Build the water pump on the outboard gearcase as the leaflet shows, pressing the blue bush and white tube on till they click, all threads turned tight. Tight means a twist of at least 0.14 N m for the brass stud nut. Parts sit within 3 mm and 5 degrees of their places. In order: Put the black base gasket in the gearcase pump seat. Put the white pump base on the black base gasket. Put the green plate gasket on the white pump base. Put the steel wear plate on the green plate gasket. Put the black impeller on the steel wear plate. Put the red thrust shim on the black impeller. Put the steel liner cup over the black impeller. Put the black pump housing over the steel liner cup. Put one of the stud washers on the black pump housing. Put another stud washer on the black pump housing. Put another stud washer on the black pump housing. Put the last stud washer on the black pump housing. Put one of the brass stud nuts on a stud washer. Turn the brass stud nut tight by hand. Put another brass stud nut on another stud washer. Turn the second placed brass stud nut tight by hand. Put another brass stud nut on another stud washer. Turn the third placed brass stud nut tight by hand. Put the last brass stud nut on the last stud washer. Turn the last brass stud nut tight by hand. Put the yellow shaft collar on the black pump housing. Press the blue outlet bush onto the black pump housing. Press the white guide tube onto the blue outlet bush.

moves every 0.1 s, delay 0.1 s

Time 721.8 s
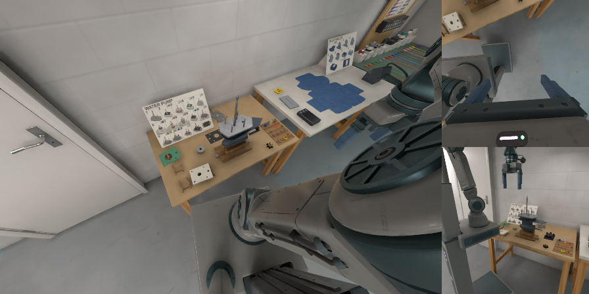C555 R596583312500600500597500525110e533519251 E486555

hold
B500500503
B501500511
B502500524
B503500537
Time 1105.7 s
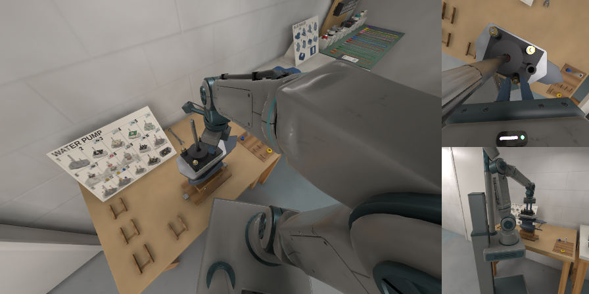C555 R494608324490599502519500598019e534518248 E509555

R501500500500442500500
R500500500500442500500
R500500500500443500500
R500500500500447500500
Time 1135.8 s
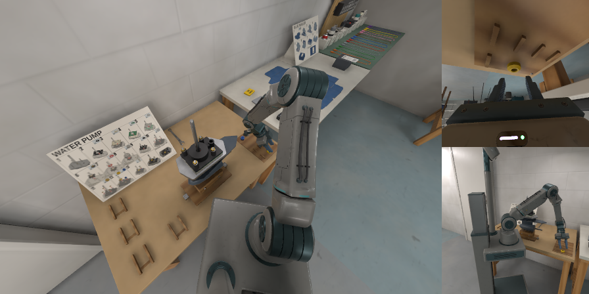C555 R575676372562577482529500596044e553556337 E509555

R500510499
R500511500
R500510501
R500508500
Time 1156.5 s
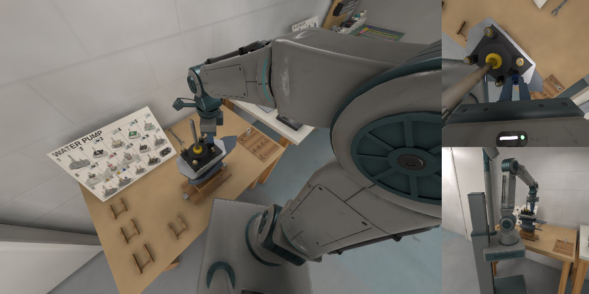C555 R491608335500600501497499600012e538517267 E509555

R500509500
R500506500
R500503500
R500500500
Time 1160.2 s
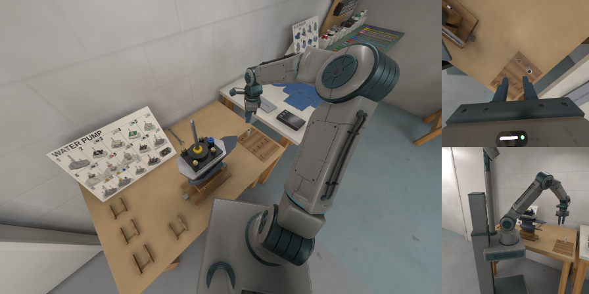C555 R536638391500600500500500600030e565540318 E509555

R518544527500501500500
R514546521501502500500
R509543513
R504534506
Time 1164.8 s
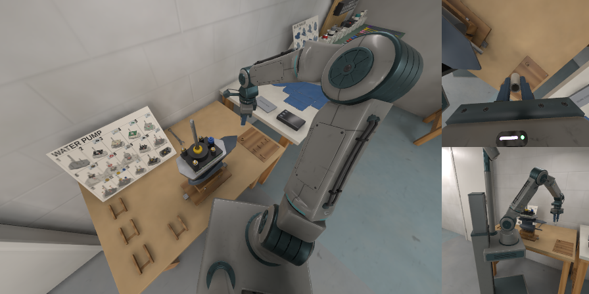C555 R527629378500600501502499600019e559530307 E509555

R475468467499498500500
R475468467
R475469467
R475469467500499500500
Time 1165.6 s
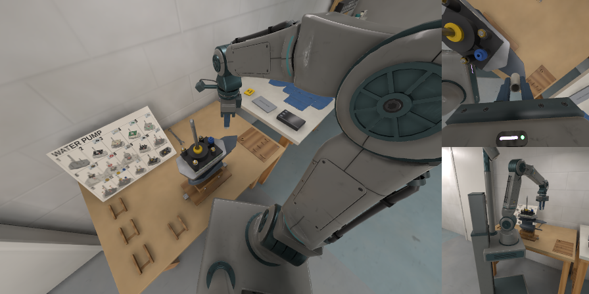C555 R505602350501600501499499600019e543517275 E509555

R473477466500499500500
R477491474
R483505483499499500500
R490513492
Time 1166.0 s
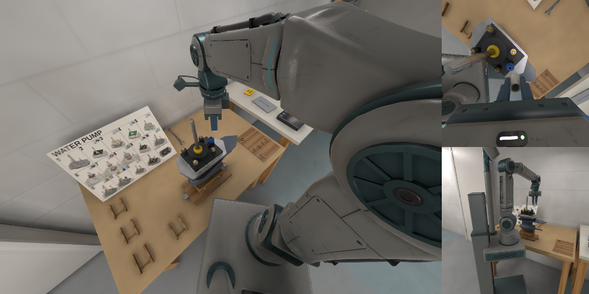C555 R495594337500600501497499600019e536517261 E509555

R496513497
R499508499
R500503500
hold
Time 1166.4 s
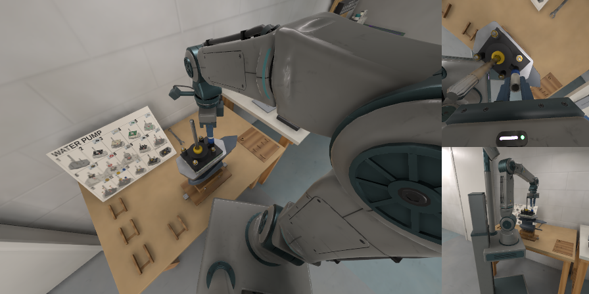C555 R492598334500600500496500600019e536517262 E509555

hold
R500500500500500500490
R500501500
R500503500
R501503500501500500500
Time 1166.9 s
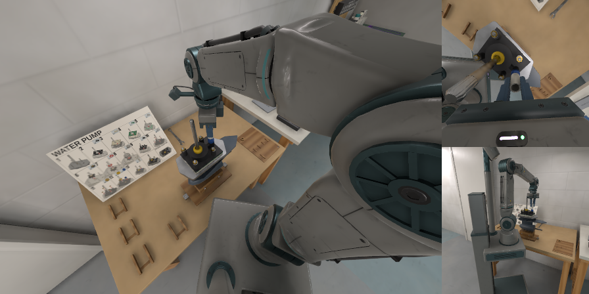C555 R492599334500600500496500600019e536517262 E509555

R501502500
R500502500
R500503501
R500503500
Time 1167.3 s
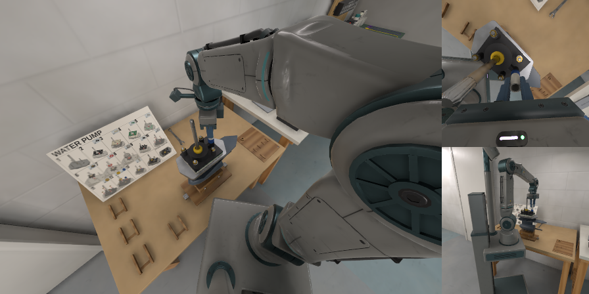C555 R492600334500600501496499600019e536517262 E509555

R500503500
R500503500
R500503500
R500502500
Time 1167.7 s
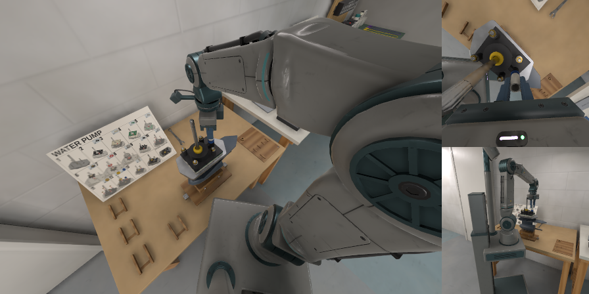C555 R492601335500600501496499600019e536517262 E509555

R500502500
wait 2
R500503500
R500504500
R501506500
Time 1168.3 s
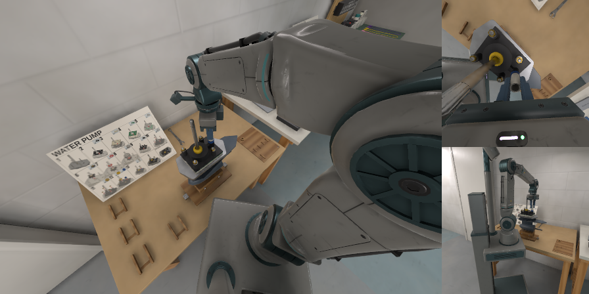C555 R492602335500600501496499600019e536517263 E509555

R501509500
R500511500
R500512500
hold
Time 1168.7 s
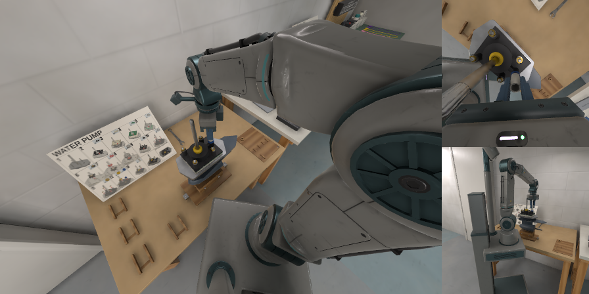C555 R491602335500600501496499600019e536517264 E509555

hold
R500509500
R500507500
R500504500
R500501500
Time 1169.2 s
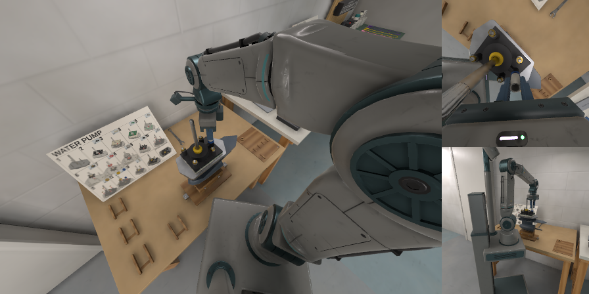C555 R492602335500600501496499600019e536517263 E509555

R500500500
R500499500
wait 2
R500499500500500500529
hold
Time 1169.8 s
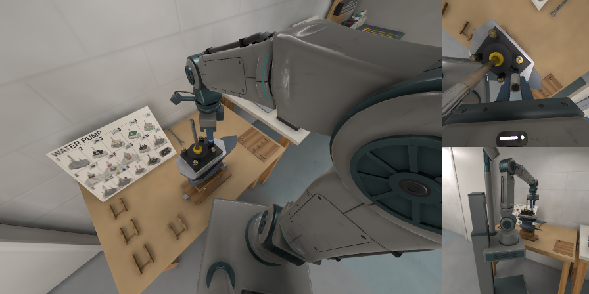C555 R492602334500600501496499600019e536517263 E509555

hold
hold
R501496500
R501487500
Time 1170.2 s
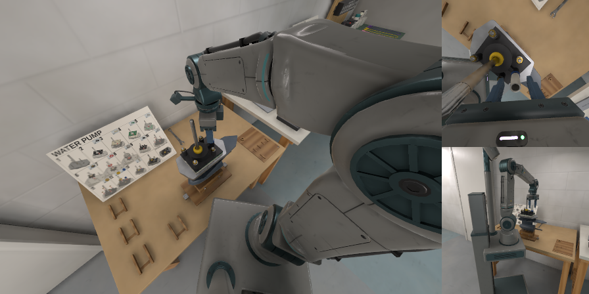C555 R492602334500600501496499600048e536517263 E509555

R500476500
R500467501
R503461503
R509457508
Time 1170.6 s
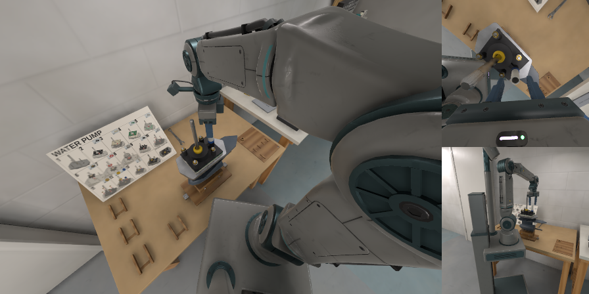C555 R492593335500600501496499600048e535517259 E509555

R513456512
R515456514
R515461513
R513467511
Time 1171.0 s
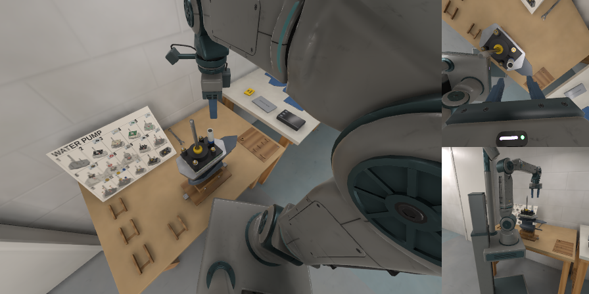C555 R496574339500600501496499600048e535517259 E509555

R509478508
R504491504
hold
R500500500
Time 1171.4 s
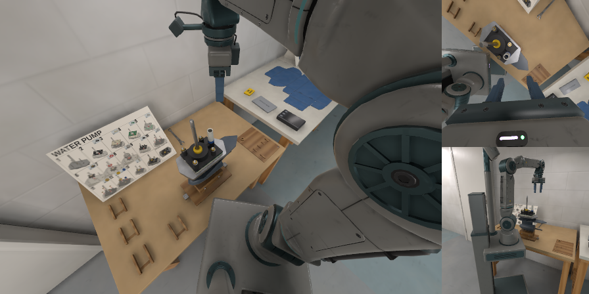C555 R500564342500600501496499600048e537517262 E509555

hold
hold
hold
hold
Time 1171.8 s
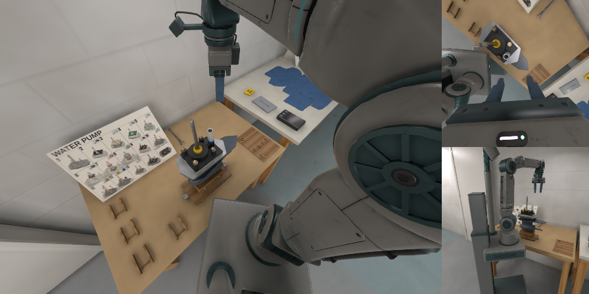C555 R500564342500600501496499600048e537517263 E509555

hold
hold
hold
hold
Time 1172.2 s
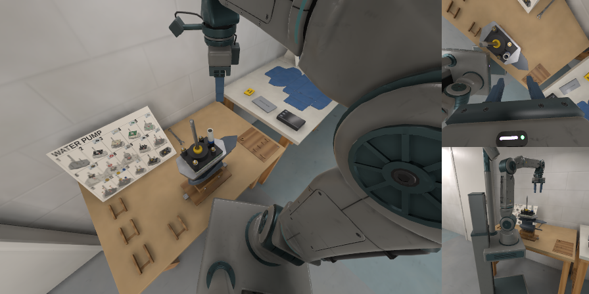C555 R500564342500600501496499600048e537517263 E509555

done
